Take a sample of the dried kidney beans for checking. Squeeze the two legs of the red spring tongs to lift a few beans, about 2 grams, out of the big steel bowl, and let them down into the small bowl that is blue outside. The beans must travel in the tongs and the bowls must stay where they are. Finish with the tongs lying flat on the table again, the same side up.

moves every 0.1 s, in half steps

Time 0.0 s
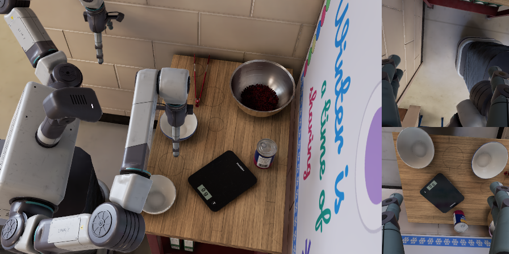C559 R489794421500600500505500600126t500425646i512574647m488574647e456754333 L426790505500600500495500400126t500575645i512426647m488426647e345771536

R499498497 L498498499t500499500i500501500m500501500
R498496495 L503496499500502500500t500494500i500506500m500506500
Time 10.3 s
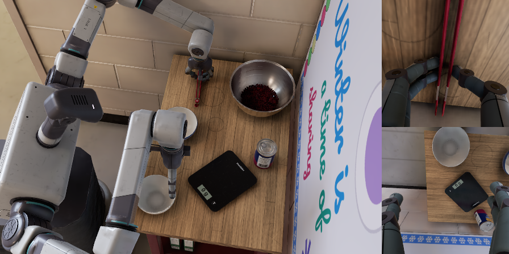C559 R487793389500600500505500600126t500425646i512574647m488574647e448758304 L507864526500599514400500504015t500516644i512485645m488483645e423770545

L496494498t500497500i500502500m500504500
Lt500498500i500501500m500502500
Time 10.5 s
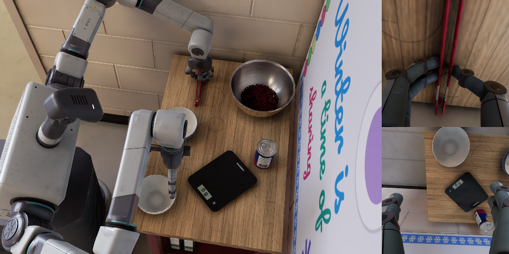C559 R487793389500600500505500600126t500425646i512574647m488574647e448758304 L507864526500599514400500504016t500516644i512485645m488483646e423770545

L498494499t500499500i500500501
Lt500499500i500499500m500501499
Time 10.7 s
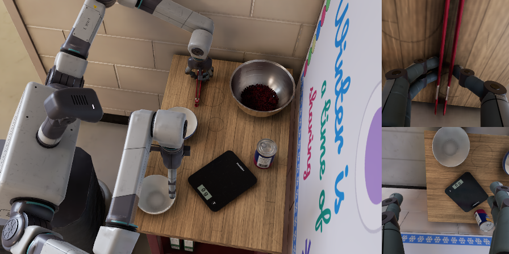C559 R487793389500600500505500600126t500425646i512574647m488574647e448758304 L507864526500599514400500504018t500518645i512484646m488482646e423770545

Lt500499500
L496494498t500499500m500501500
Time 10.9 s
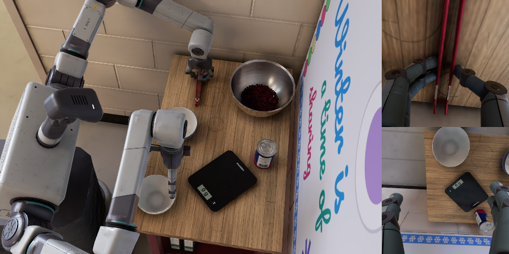C559 R487793389500600500505500600126t500425646i512574647m488574647e448758304 L507864526500599514400500504021t500519646i512482647m488480646e423770545

L498484495i500501500
L499470491498498499500t500499499m500501500
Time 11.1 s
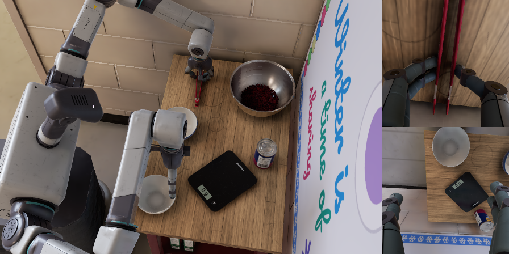C559 R487793389500600500505500600126t500425646i512574647m488574647e448758304 L507864526500599514400500504023t500520646i512481647m488479647e423769545

L505448483494496499500t500499499i500501500m500501499
L515430476489492500500t500499499i500501499m500501499
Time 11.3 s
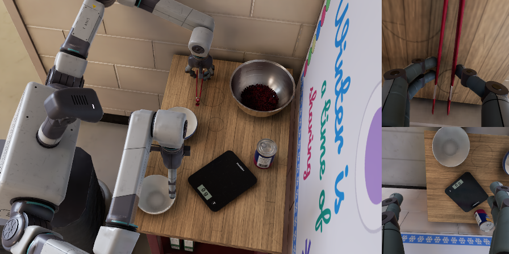C559 R487793389500600500505500600126t500425646i512574647m488574647e448758304 L507859524500599512400500502026t500522646i512481647m488478647e422769545

L528416471485488500500i500501499
L538416466481486498500
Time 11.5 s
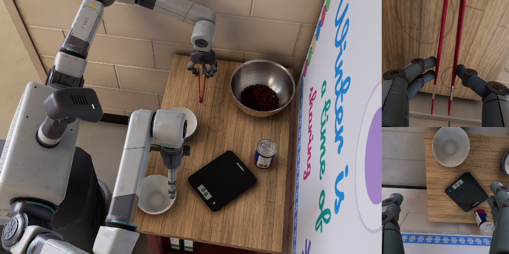C559 R487793389500600500505500600126t500425646i512574647m488574647e448758304 L510851521500600507400500498028t500523646i512480647m488477647e423767544

L552418466477484499500m500503499
L562422463477482499500t500495498m500504499
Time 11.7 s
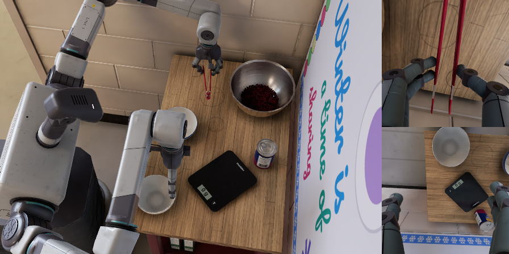C559 R487793389500600500505500600126t500425646i512574647m488574647e448758304 L516843518500600499400500492028t500523646i512479647m488477647e425766542

L566424463476480496500i500503499
L570426463474480495500t500495498m500505499
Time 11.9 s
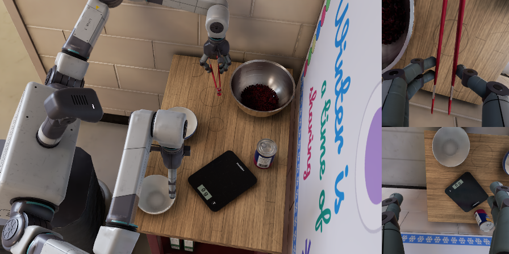C559 R488793389500600500505500600126t500425646i512574647m488574647e448758304 L523835514501600490401500485027t500522645i512480647m488477647e429764539

L572426464475480493500t500497499i500502499m500503499
L574428464475480493500t500496499i500504499m500504499
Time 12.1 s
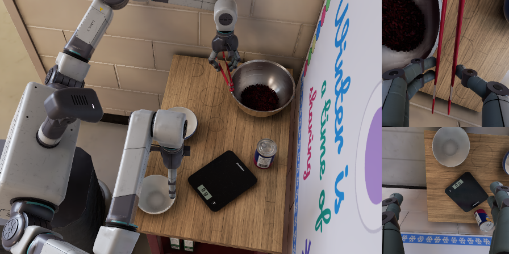C559 R487793389500600500505500600126t500425646i512574647m488574647e448758304 L531828510504598481402500478026t500522645i512480647m488478647e434764536

L573432462473480491500t500494498i500505498m500506498
L570438463473480491500
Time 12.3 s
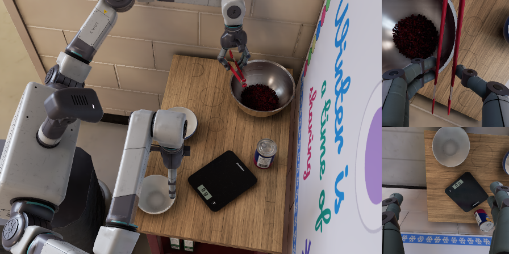C559 R487793389500600500505500600126t500425646i512574647m488574647e448758304 L539821506508596472404500471025t500522645i512481646m488478647e439764533

L571446461474480489500i500504499
L569456460474480489500m500504499
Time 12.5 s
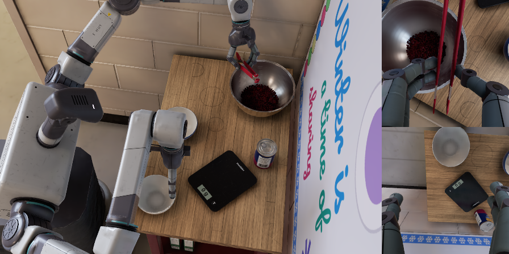C559 R487793389500600500505500600126t500425646i512574647m488574647e447758304 L547816502513592464406500465023t500520645i512482646m488480646e443765530

L568466458475478487500
L566478459475478487500
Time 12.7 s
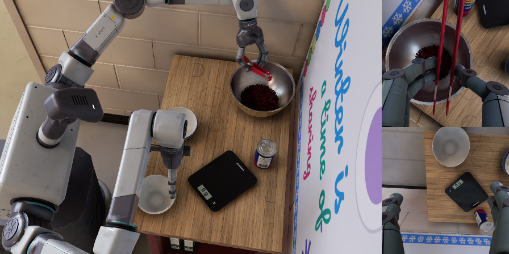C559 R487793389500600500505500600126t500425646i512574647m488574647e447758304 L554812497520588457409500458023t500520645i512482646m488480646e447766528

L560494461476480485500
L556510465476480485500t500496499m500503499
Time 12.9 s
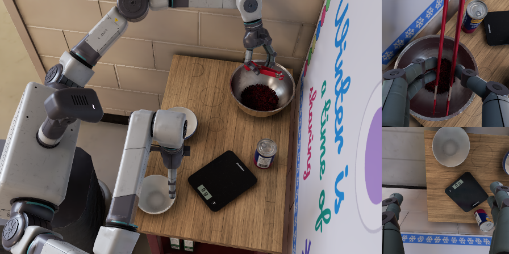C559 R487793389500600500505500600126t500425646i512574647m488574647e447758304 L562812493527583451413500451022t500520645i512482646m488480646e450769526

L546526470478478484500
L539540475478478484500t500497499
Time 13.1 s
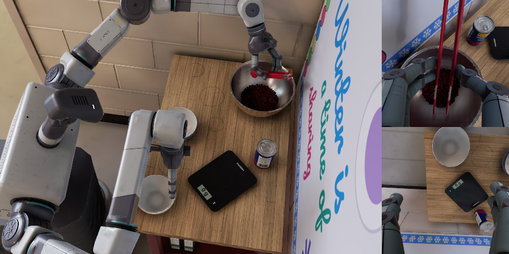C559 R488793389500600500505500600126t500425646i512574647m488574647e447758304 L567814490535577447417500445022t500520645i512482646m488480646e451772527

L528556481480482485500i500502500
L520568489484486487500m500502500
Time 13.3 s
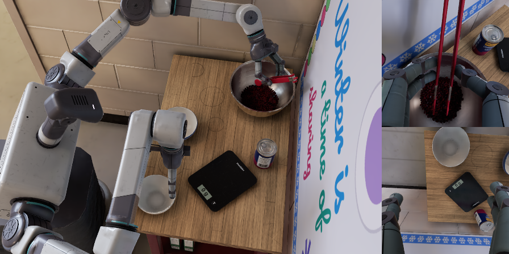C559 R487793389500600500505500600126t500425646i512574647m488574647e447758304 L571820488543571444421500439023t500520645i512482646m488480646e450776530

L509570493491490492500
L503566497493494495500
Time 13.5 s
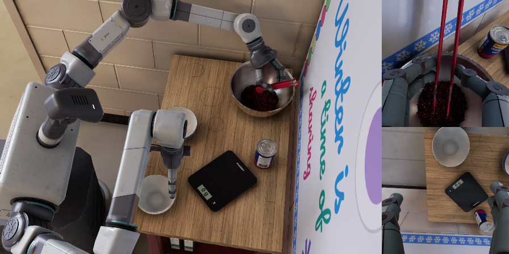C559 R487793389500600500505500600126t500425646i512574647m488574647e447758304 L573828487547568443423500436024t500520645i512481647m488479647e450780532

L498550499497498497500t500498500m500503499
L495536502
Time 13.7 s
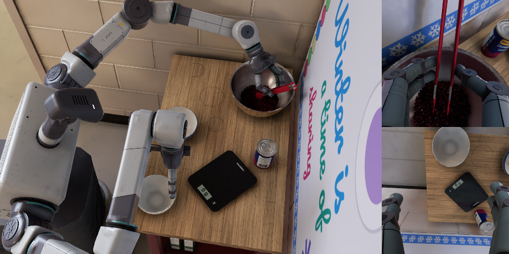C559 R487793389500600500505500600126t500425646i512574647m488574647e447758304 L573834487548566443424500435024t500521645i512481647m488479647e450783533

L493518501i500502499
L493508501m500502499
